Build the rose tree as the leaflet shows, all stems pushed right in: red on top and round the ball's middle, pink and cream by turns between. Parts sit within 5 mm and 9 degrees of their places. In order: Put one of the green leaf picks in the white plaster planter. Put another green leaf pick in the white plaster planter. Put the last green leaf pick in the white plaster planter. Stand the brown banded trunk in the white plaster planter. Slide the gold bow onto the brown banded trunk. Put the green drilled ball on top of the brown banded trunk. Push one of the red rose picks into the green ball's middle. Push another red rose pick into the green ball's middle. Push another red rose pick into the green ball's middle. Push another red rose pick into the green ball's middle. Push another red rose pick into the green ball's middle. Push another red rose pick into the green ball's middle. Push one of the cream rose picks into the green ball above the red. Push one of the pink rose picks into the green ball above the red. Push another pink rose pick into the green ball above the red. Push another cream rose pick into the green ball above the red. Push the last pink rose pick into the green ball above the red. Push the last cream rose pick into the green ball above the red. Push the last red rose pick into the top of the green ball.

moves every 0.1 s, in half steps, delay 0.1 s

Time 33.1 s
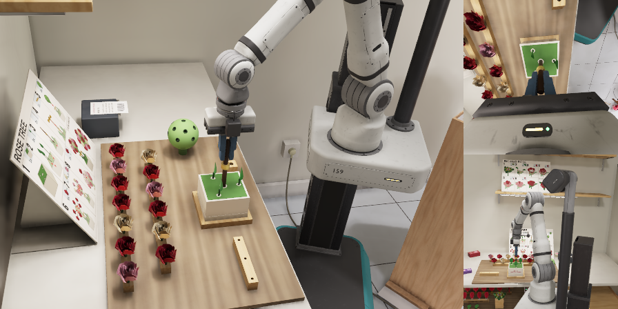C535 R512678490500600499597500524011e576565531

hold
hold
R500504500500500500515
hold
hold
hold
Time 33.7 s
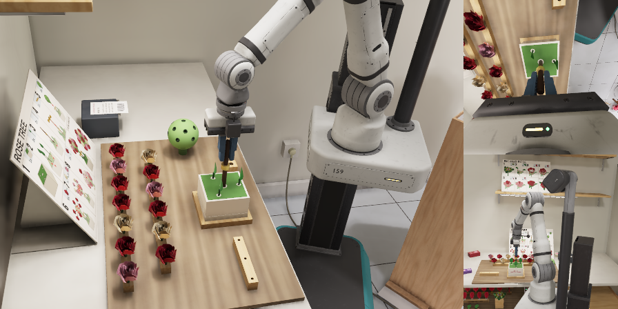C535 R512679490500600499597500524023e576566531

hold
hold
R499498508
R494496519
R493500543500502500516
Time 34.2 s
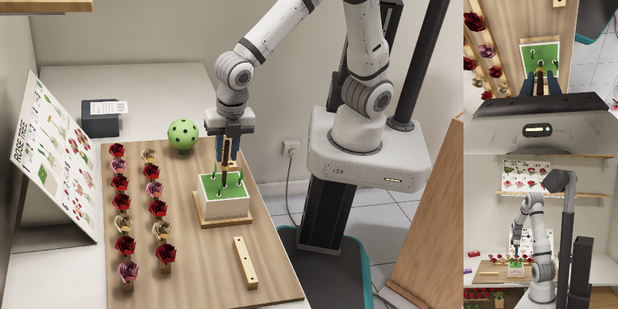C535 R512679491500600499597500524026e576565531

R494510567
R497522591502500500500
R500532603
R500538607
R503540608
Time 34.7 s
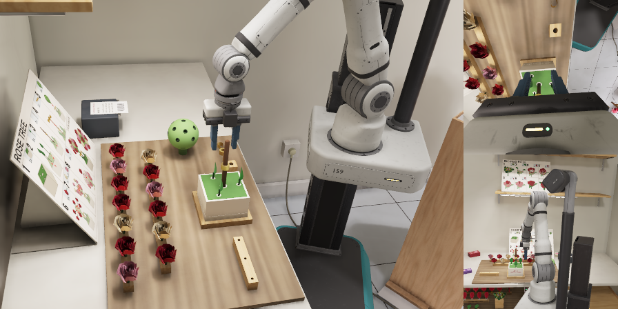C535 R511683510500600499597500524042e576564537

R505542608
R504546606
R504550604
R504556600
R505560594
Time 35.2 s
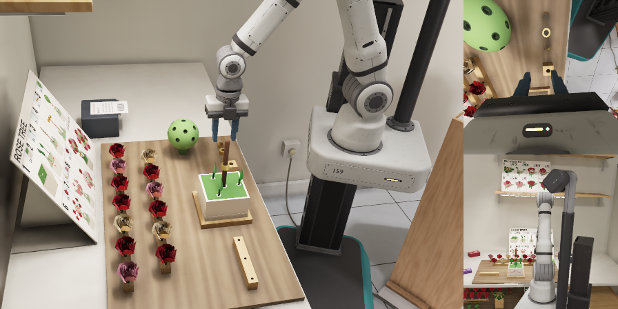C535 R512696539500600499597500524042e570565547

R504564582
R501556564
R501542544
R501524524
R499510510502500500500
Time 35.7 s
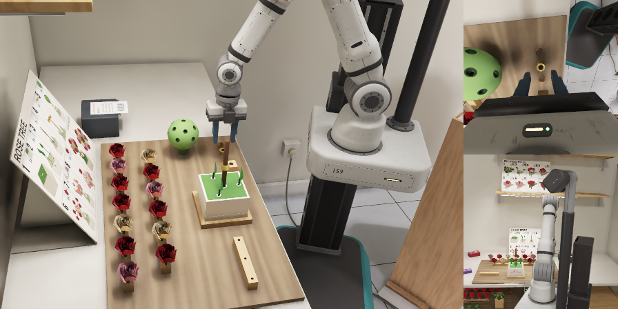C535 R513708554500600499597500524042e560570553

hold
hold
hold
hold
R500510498
R500522498500502502500
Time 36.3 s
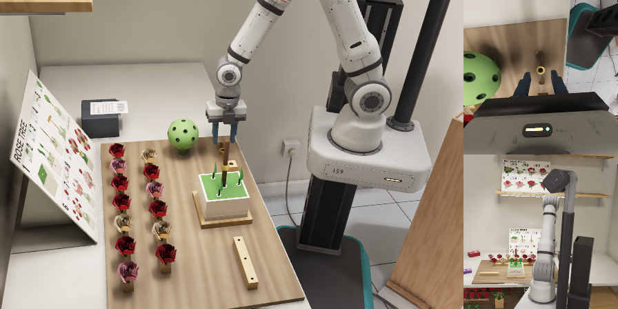C535 R512709554500600500597500524042e559570553

R500538500
R500544500
R500540500
R500530500
R500516500
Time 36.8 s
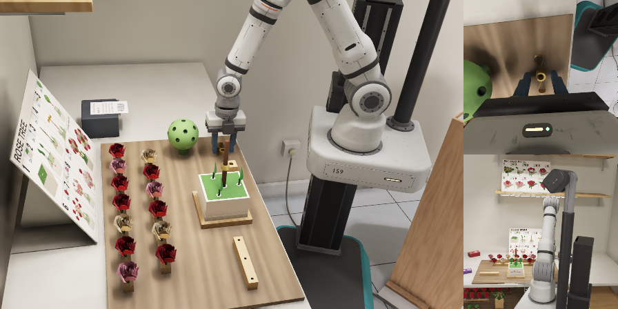C535 R512718554500600500597500523042e553575553

R500506500502502500500
hold
R500500500500500500460
R500500498498500500460
R500500498500500500460
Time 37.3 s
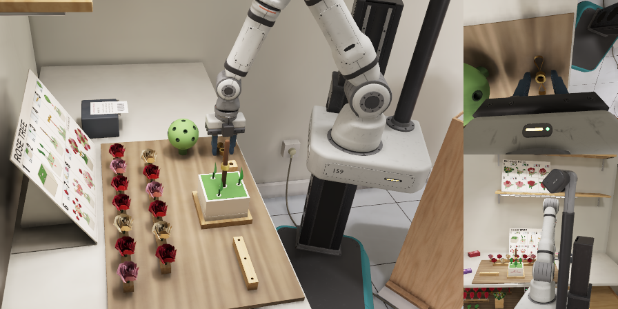C535 R512719554500600500597500522036e551576553

R498500500500500502464
hold
hold
hold
hold
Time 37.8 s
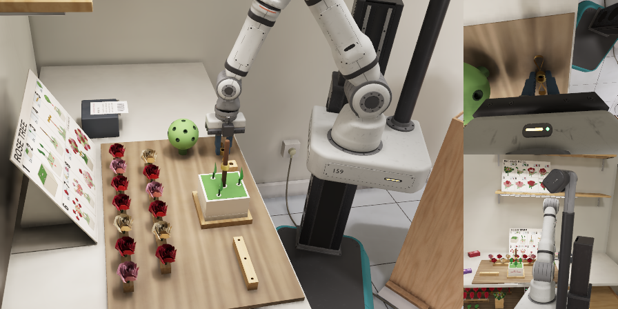C535 R512719554499600500597501522020e551576553

R500496500
R500490500
R500480500
R502470500
R503460490
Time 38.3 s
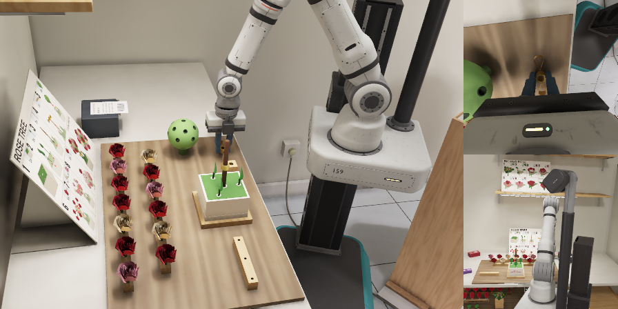C535 R512716554499600500597501522020e553575553

R503450471
R504440449
R504428435
R508422427
R507420423
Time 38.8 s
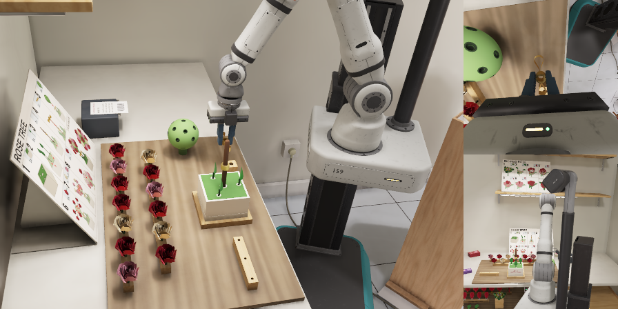C535 R514700542499600501597501522020e568566547

R507422421
R505422421
R505422421
R505424421
R505424419
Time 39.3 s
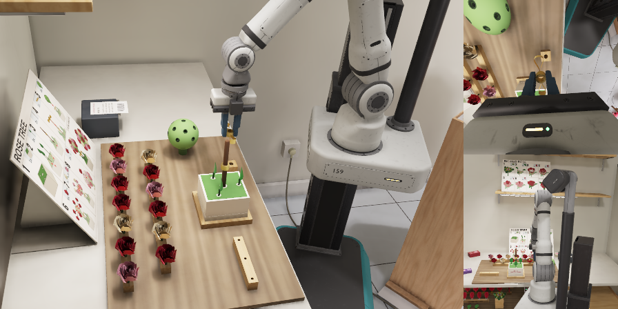C535 R515680522499600501597501522020e583561543

R505426419
R504428417498498498500
R502430415
R500434417
R499442420
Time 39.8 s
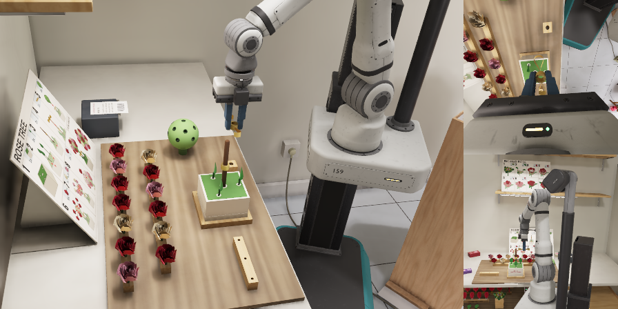C535 R516662501499600500597500523020e588560541

R498458434
R496478450
R497494472
R499500488
hold
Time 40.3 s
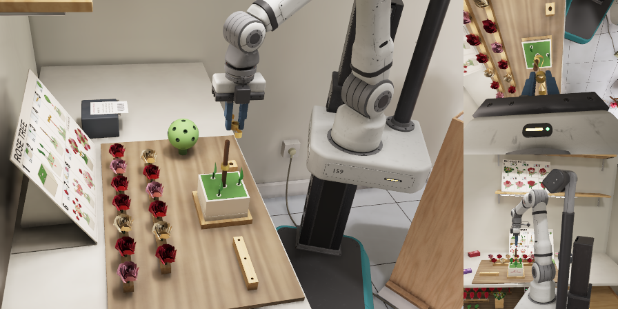C535 R515656490500600500597500523020e587561537

hold
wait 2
R490510497
R481522496
R481532494
R488532497
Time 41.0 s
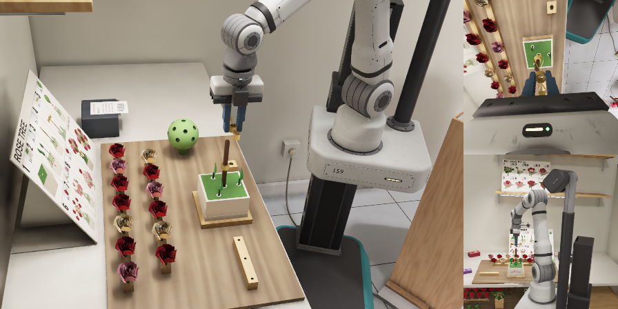C535 R514658490500600500597500523020e585562536

R496530500500500500500
R498530500
R500546500
R500562500
R500574502
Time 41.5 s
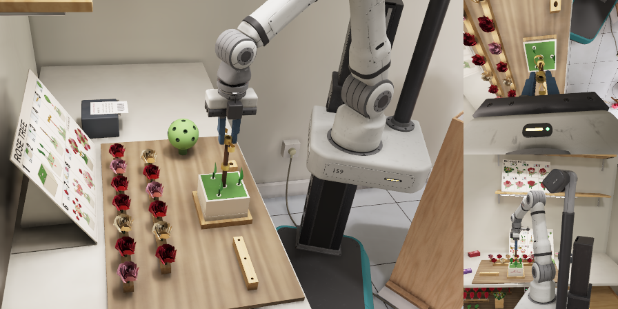C535 R512667489500600500597500523020e580563533

R500572502
R500552500
R500530500
R500512500
hold
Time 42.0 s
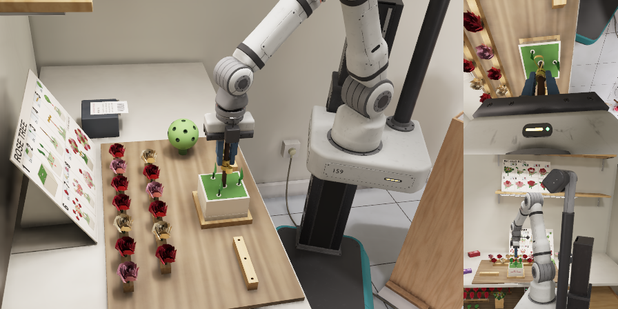C535 R512682490500600500597500523020e574567529

hold
R500502500500500498512
hold
R500502500500500500500
hold
hold
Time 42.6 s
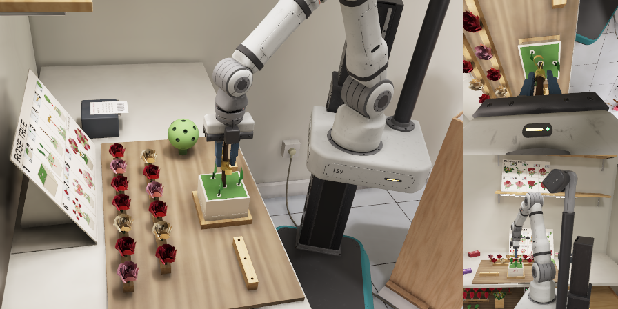C535 R512682490500600500597500523030e573567529

hold
R500498502
R497494512
R493492529500500500540
R481498559500494500540
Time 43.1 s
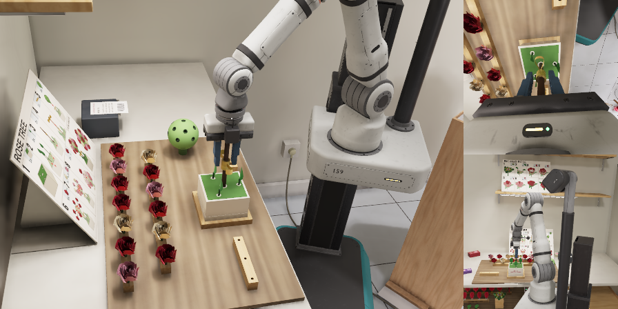C535 R512681492500600500597500523032e574566531

R471508582502488498540
R471520600502478498540
R478530607500468500540
R476540607500462502540
R468544606500464502540
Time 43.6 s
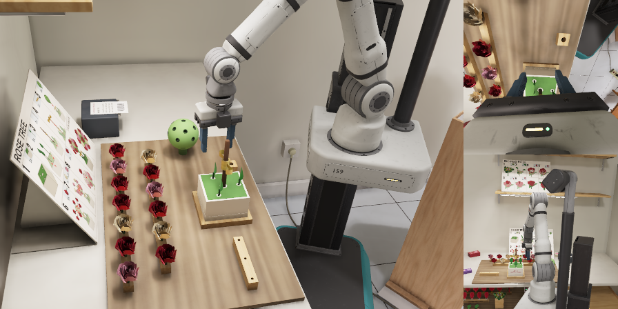C535 R505687516501600500590500543069e570566538

R455548600502468500540
R449548597502472500533
R440550592500476502500
R436550588500480502500
R435546584500484502500
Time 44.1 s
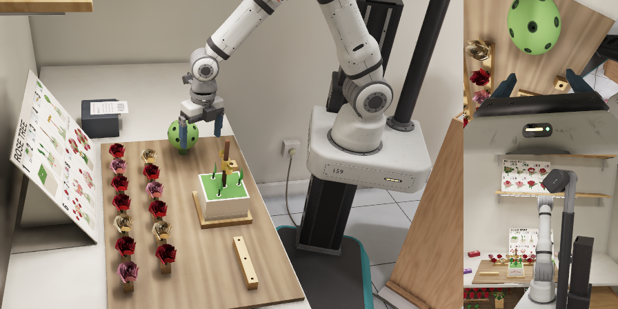C535 R492699539501600499578500563110e555573546

R440542573502486502500
R454530556502490502500
R470520534
R486508516500498500500
hold
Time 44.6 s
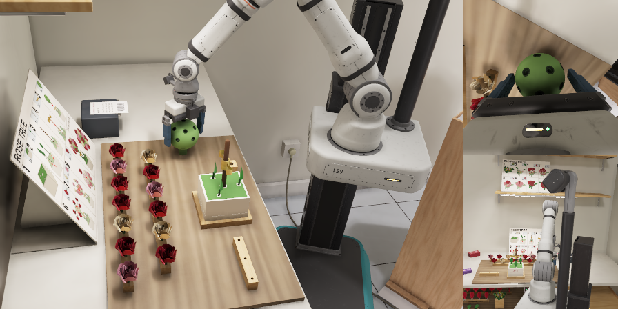C535 R482706552500600500573500569110e545580552

hold
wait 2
R500500500500500500460
R500500500500500500460
R500500500500500500460
R500500500500500500460
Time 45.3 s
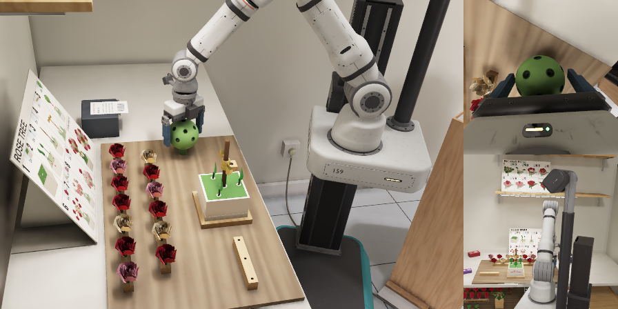C535 R482706552500600500573500569101e545580552

R500500500500500500460
R502500500500500500490
R502498500500500500490
R500486500500500500490
R500470500500500500490
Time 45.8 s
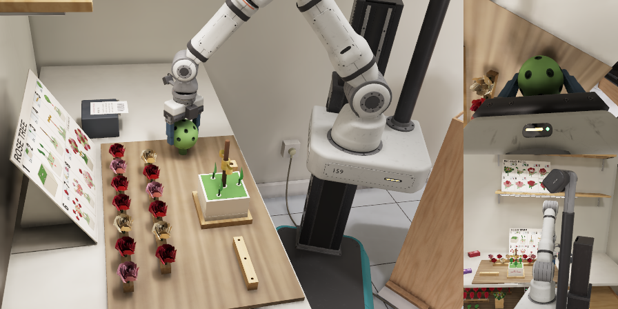C535 R482706552500600500573500569084e546580552

R500452500500500500490
R504442496500500500490
R511432475500500500490
R520428451500500500490
R528426432500500500490
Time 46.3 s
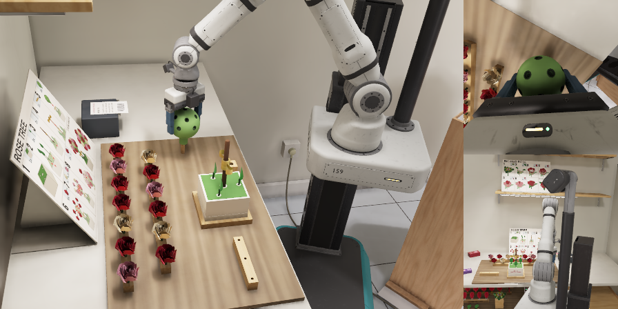C535 R483694550500600500573500569088e553575551

R532424428
R534424426
R533424424
R533426422
R533426422
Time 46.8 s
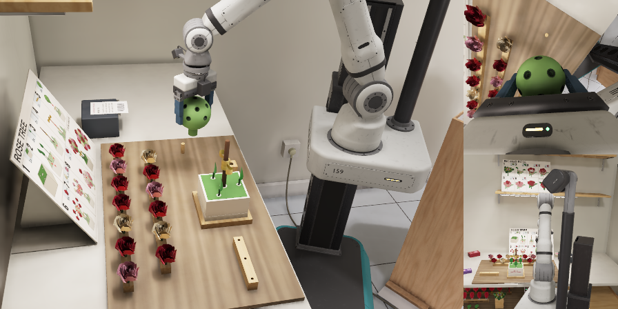C535 R491674531500600500573500569090e570565544

R533426422
R533428422
R533430420
R535432419
R533440422
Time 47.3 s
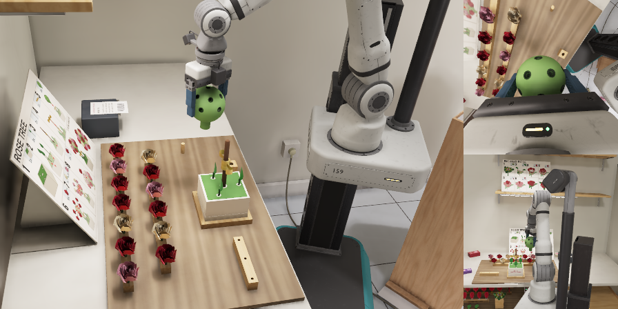C535 R499657513500600500573500569090e580562542

R532450428
R524470443
R516488462
R506498481
hold
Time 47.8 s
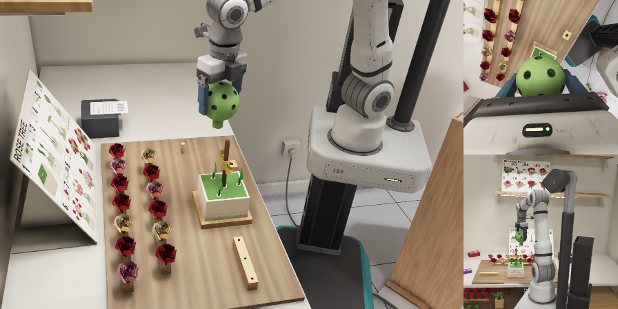C535 R506647497500600500573500569090e584561539

hold
hold
hold
R509502491
R518504482500500498500
R523506475
